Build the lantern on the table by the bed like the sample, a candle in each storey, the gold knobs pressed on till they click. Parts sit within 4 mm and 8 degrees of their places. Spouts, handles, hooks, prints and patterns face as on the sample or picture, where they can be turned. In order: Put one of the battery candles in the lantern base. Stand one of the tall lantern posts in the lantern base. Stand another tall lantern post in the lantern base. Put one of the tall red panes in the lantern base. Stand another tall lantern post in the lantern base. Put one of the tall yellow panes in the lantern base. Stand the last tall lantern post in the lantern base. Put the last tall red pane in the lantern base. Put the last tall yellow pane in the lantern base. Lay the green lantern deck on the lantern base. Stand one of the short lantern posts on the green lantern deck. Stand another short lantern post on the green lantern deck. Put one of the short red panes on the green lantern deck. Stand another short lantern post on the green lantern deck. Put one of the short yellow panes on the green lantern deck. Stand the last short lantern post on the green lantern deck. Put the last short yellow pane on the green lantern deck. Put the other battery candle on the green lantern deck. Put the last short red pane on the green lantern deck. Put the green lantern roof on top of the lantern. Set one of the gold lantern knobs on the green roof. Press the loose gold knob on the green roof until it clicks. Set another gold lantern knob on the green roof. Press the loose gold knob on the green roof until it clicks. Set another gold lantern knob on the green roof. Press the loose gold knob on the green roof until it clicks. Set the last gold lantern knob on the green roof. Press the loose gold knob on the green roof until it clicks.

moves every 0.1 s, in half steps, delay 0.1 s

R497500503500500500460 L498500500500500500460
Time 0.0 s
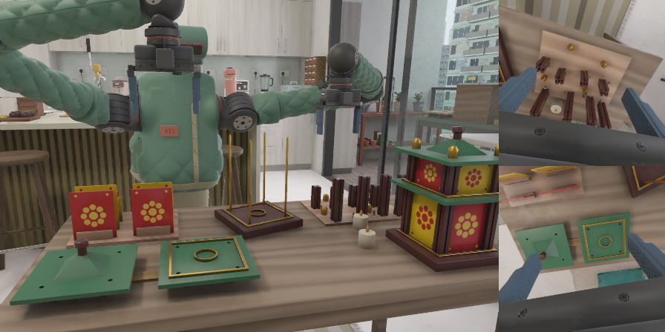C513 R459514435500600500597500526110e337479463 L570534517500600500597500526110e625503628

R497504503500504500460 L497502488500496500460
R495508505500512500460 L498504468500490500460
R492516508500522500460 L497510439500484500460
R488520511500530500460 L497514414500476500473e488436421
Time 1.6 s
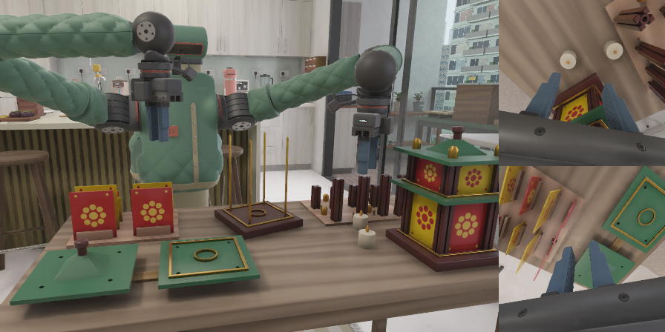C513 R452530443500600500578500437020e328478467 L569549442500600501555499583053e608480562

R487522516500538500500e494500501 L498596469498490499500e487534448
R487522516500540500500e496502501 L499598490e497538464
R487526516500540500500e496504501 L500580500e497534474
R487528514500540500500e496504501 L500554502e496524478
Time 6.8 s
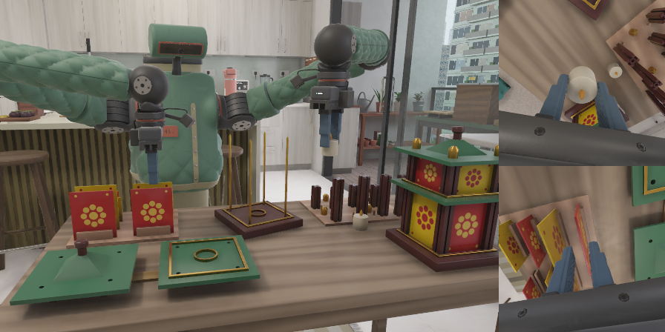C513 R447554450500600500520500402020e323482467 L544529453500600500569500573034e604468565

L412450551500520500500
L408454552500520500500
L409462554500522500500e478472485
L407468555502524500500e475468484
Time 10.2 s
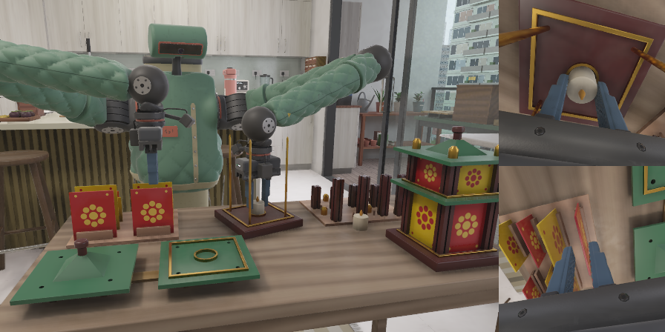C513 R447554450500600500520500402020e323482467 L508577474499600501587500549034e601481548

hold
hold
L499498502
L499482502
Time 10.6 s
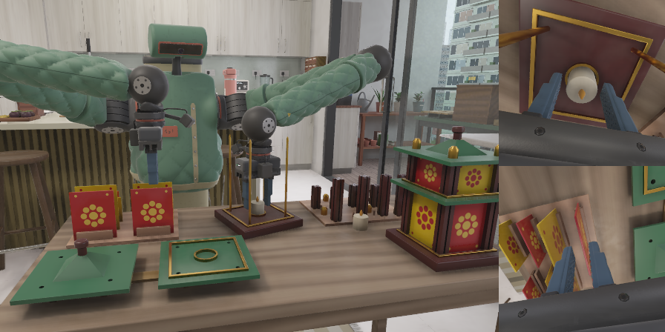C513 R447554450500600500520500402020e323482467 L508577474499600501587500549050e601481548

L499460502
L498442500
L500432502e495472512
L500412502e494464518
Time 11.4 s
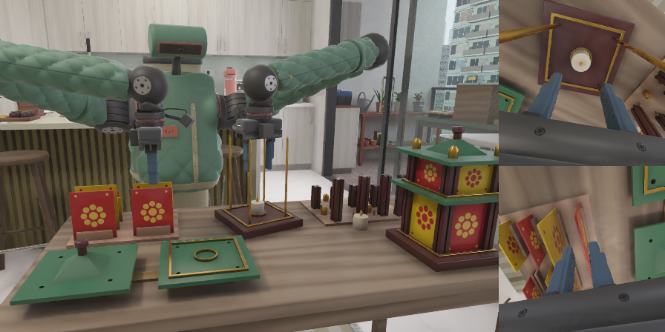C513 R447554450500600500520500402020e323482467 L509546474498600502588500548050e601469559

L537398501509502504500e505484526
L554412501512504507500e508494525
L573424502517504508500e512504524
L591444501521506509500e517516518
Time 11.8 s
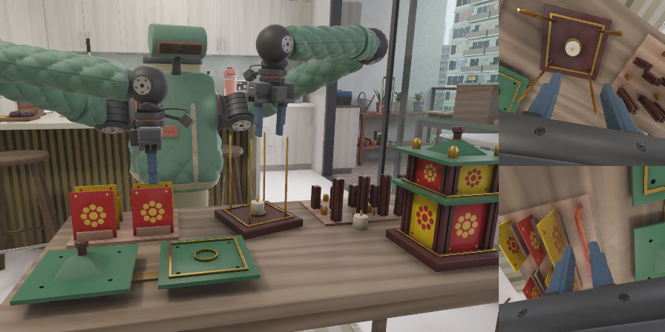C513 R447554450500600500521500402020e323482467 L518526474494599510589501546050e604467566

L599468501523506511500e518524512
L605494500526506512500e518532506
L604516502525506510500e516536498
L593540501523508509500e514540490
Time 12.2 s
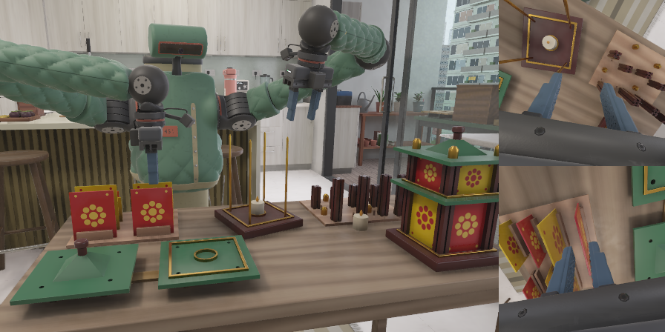C513 R447554450500600500520500402020e323483467 L540520474487595527591501542050e609474570

L583562501520506507500e513542486
L566586502516504506500e510542483
L546596501511504503500
L527596501506502500500
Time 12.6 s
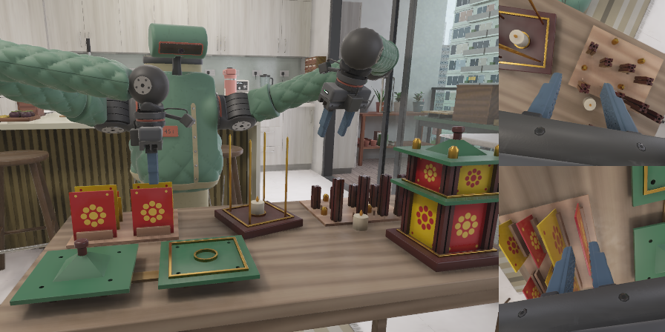C513 R447554450500600500520500402020e323482467 L557534473482590540592501539050e612483570

L513590503
L505568503500500500500e499522480
L499542502e495510481
L496520501
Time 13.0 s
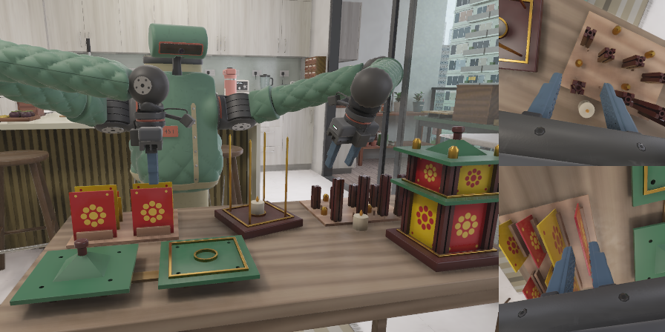C513 R447554450500600500520500402020e323482468 L560551474482589542592500538050e614488569

hold
hold
hold
L498516500500500500488
L498532500
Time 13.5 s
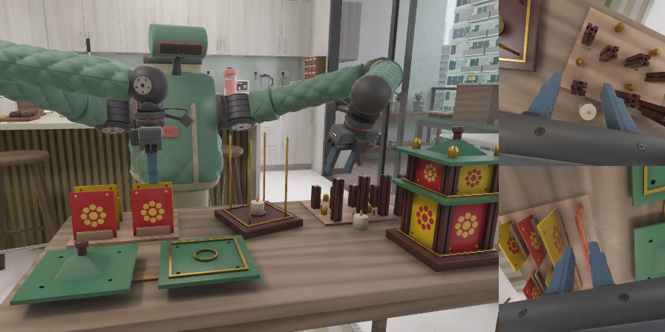C513 R447554450500600500521500402020e323483468 L560553474482589542592500538050e614489568

L498544500
L498544500
L498536500
L499524502
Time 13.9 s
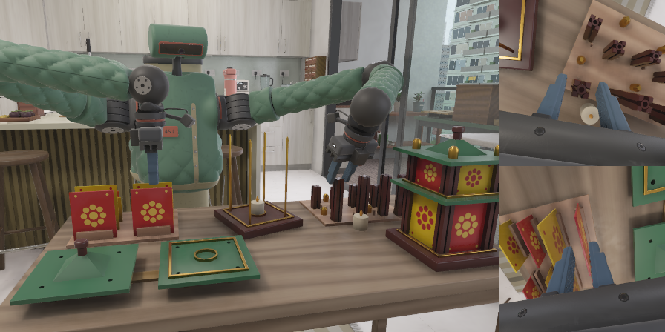C513 R447554450500600500520500402020e323483468 L560562473482589542592500538038e614493567

hold
L499504502
L498500500
hold
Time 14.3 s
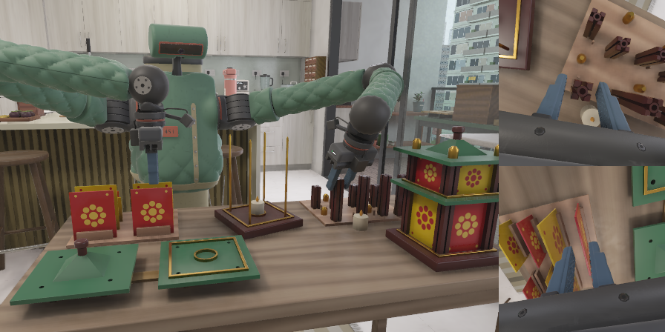C513 R447554450500600500520500402020e323483468 L560564473482589542592500538038e615493567

L498500500500502500461
hold
L498500500500500498500
hold
L497496503
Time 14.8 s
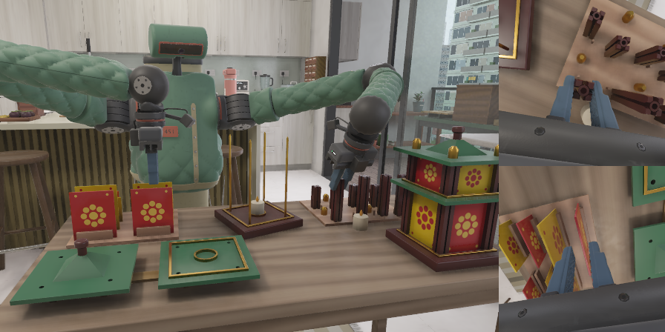C513 R447554450500600500520500402020e323483468 L560564473483589542593500538020e614493567

L497480503e491484488
L498458500
L496430499500500500500
L492412502
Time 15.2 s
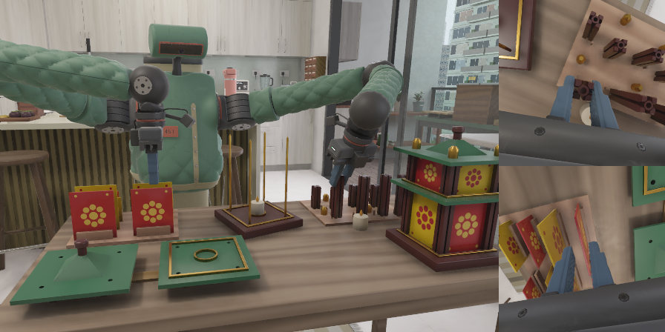C513 R447554450500600500521500402020e323483468 L560558473483589542593500538020e614490568

L484398500500498500500e485462491
L475392500e480454487
L463392499502498500500e474452480
L454394497502496500500e471454476
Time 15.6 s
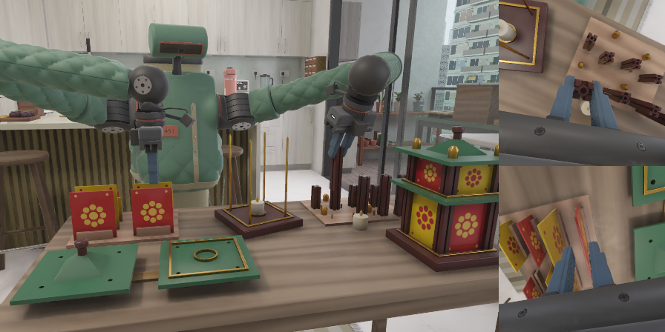C513 R447554450500600500520500402020e323482467 L556536473482589542592500539020e611481568

L443402496500494500500e470456473
L433404495500494500500e467454469
L424414495500492500500e461452462
L417420492500492500500e459452461
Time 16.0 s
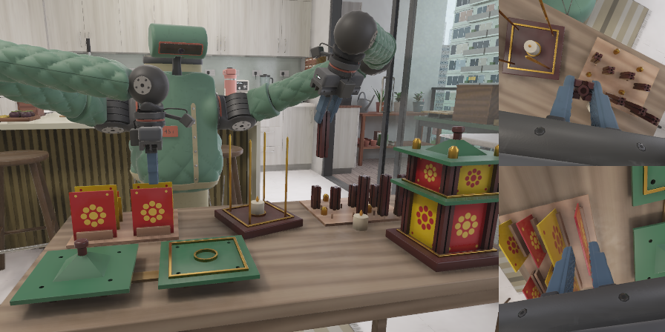C513 R447554450500600500520500402020e323482467 L544516472481589541591500542020e605471565

L416430493500492500500e459458461
L422446495500492500500e461464462
L444476498e472480470
L467500500500498502500
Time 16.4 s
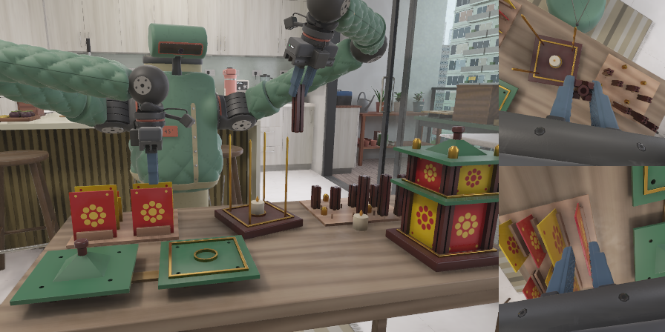C513 R447554450500600500521500402020e323482467 L528503470479589540588499548020e599463560

L486510502500498502500
hold
hold
L499500502
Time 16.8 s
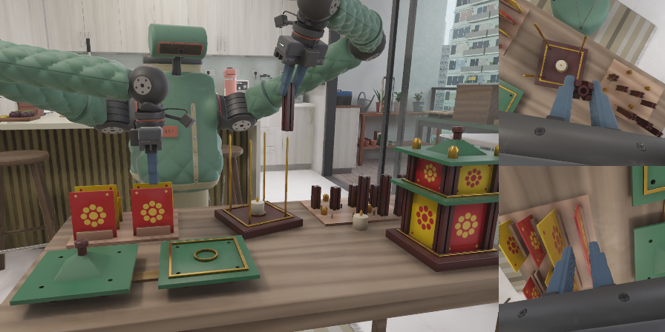C513 R447554450500600500521500402020e323482468 L525504470478589540587500548020e598464559

L498502500
L498514500
L500526500
L500532502
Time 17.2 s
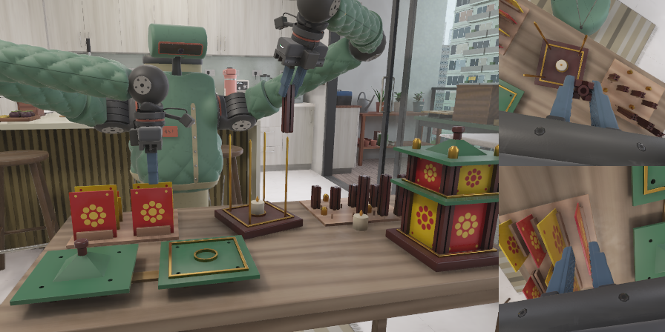C513 R447554450500600500520500402020e323482468 L525506470478589540587500548020e599465559

L500536502
L499552502e500516484
L498568500e502520483
L499586502e505530480
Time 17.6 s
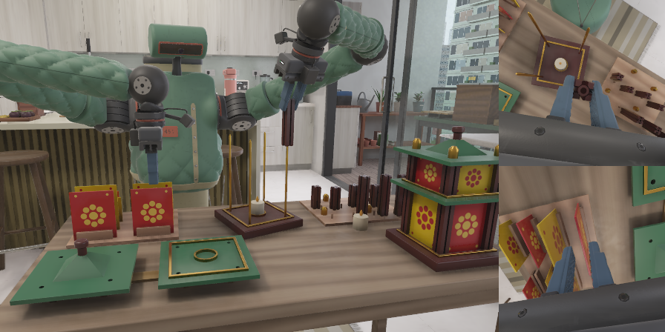C513 R447554450500600500520500402020e323482467 L525517470478589540587500548020e600468558

L499598502e506538476
L498602500e506540476
L499604502e506542474
L499598502e504540476
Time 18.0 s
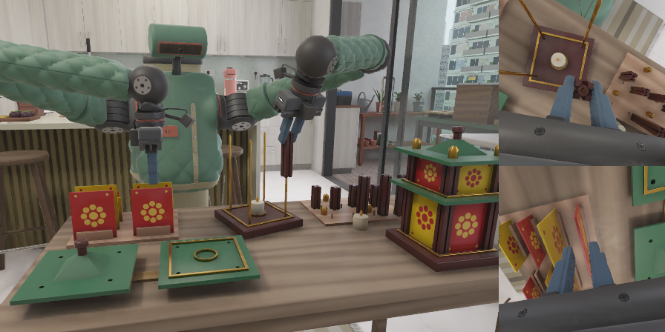C513 R447554450500600500520500402020e323482467 L525538470478589540588500548020e603476556

L499600502e502538475
L498586500
L498570500
L499548502
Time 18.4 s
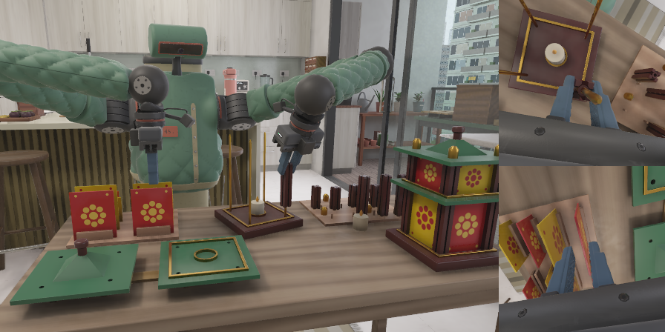C513 R447554450500600500520500402020e323482468 L525556470478589540587500548020e604483553

L499528502
L499514502
hold
hold
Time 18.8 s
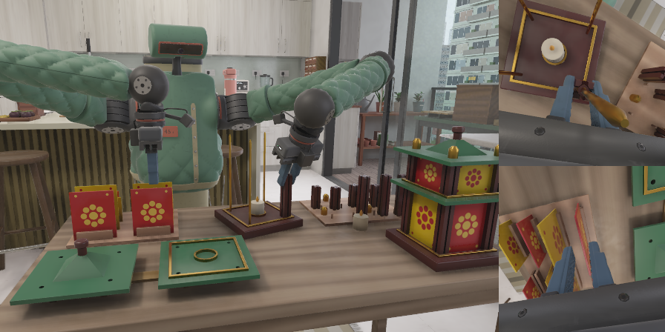C513 R447554450500600500520500402020e323482468 L525560470478589540587500548020e605485552

L498500500500500500518
hold
hold
L499500502
L499496502
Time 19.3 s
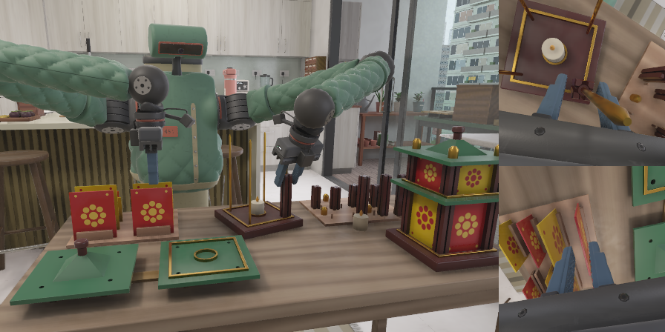C513 R447554450500600500520500402020e323482467 L525560470478589540587500548038e605485552

L499482502
L499464502e490482494
L498448500
L498440500
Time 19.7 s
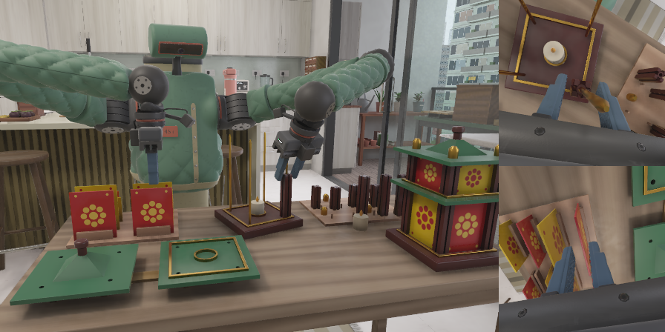C513 R447554450500600500520500402020e323482467 L525553470478589540587500548038e604482553

L499424502
L499410502e486464502
L500398502e482458503
L507400502e485462504
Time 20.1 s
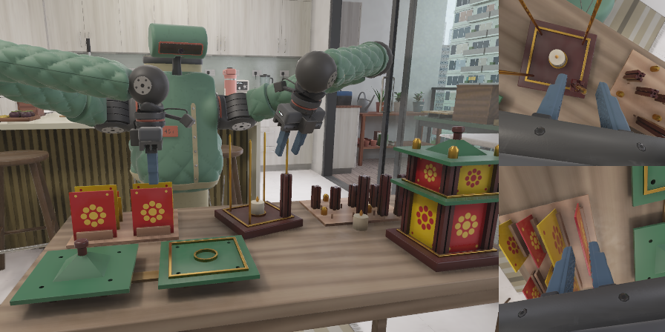C513 R447554450500600500520500402020e323482467 L526535470478589540587500548038e603475556

L535420509500502500500
L566452516500504500500
L588496521500504500500e524520531
L596526521500504500500e527528532
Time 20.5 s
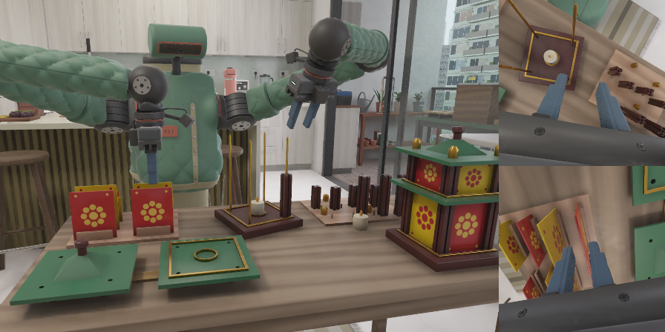C513 R447554450500600500521500402020e323482467 L537524472478589540588500547038e606474564

L597542523500504498500e526532530
L592544522500506498500e526534528
L592542522e523534527
L592544522502504500500e521534526
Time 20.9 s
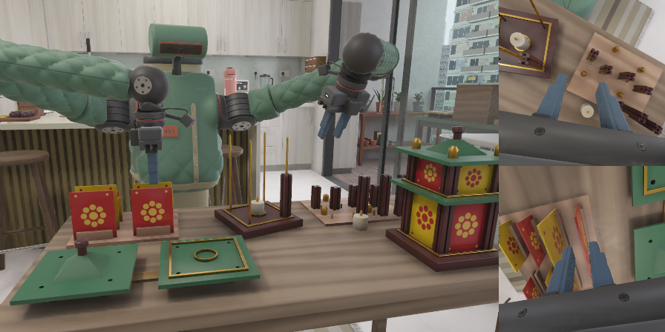C513 R447554450500600500520500402020e323482467 L558533476480589541590500544038e613482573

L590548520500504498500e518532522
L585554517500504498500
L564560515500504498500
L544564511
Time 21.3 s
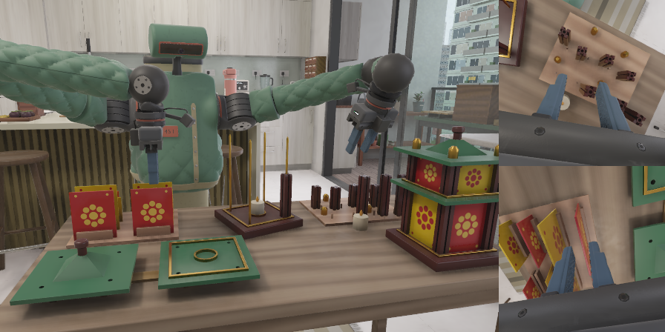C513 R447554450500600500520500402020e323483468 L576544480481589541591500541038e618489580

L522552507
L507536502
L498518500e496500485
Le494494485
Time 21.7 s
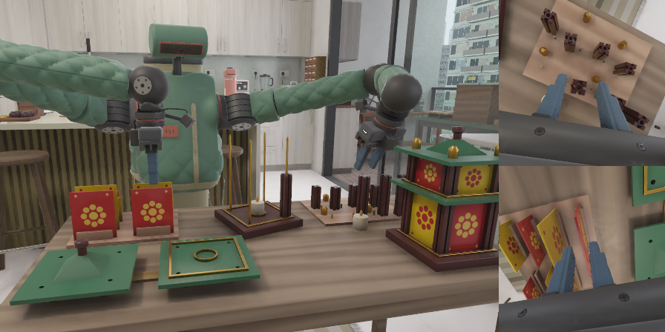C513 R447554450500600500520500402020e322483468 L579553481482589541591500541038e619493581

hold
hold
L499516502
L499534502
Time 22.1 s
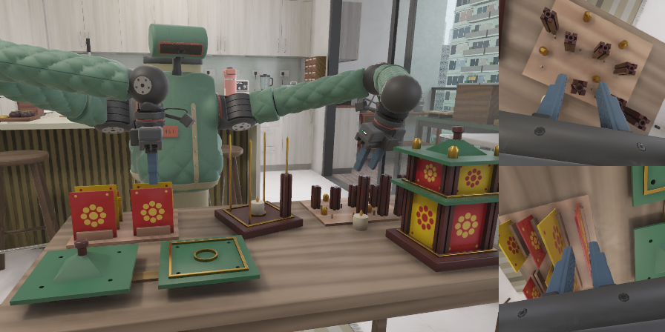C513 R447554450500600500521500402020e323483468 L579553481482589541591500541038e619493581

L499544502
L496544501
L496536501
L499522502e496500483
